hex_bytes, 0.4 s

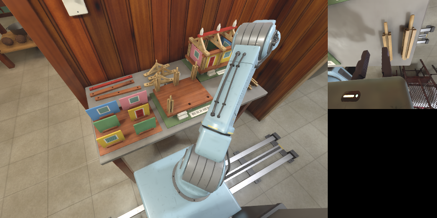R 453 551 645, -10 99 3, 88 8 47, 30. Base. Camera 611, 0 81 58, 100 0 0

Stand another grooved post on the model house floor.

7F58FC8B974D7618A8943800800800
